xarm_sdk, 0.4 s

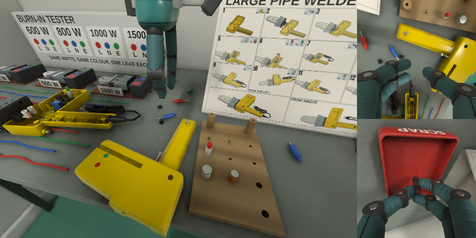R 546 -497 49, 38 38 -84, -21 92 32, 0, tips 0 -10 146, 12 11 147, -12 1 144. L 412 102 132, -1 0 -100, -99 -15 1, 17, tips 0 18 145, 12 -16 146, -12 -16 146. Base. Head 14 40. Camera 191 20 246, 75 18 -64, 23 -97 0
right.set_servo_cartesian([545.6, -497.3, 49.2, 159.3, 25.7, -176.2])
right.set_gripper_position(0)
right.move_thumb(0.0, -9.5, 145.5)
right.move_index(11.5, 11.3, 146.9)
right.move_middle(-11.5, 0.6, 143.5)
left.set_servo_cartesian([411.9, 101.5, 132.2, 179.5, 0.2, -81.5])
left.set_gripper_position(112)
left.move_thumb(0.0, 17.7, 145.3)
left.move_index(11.5, -16.0, 146.3)
left.move_middle(-11.5, -16.1, 146.3)
base.move(0.0, 0.0, 0.0)
head.move(13.6, 39.9)

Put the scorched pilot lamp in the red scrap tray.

right.set_servo_cartesian([544.1, -497.5, 38.5, 159.3, 25.8, -176.2])
right.move_thumb(0.0, -1.7, 142.5)
right.move_index(11.5, -2.2, 141.2)
left.set_servo_cartesian([412.0, 101.5, 132.2, 179.5, 0.2, -81.5])
left.set_gripper_position(117)
left.move_thumb(0.0, 18.2, 145.7)
left.move_index(11.5, -16.4, 146.3)
left.move_middle(-11.5, -16.4, 146.4)
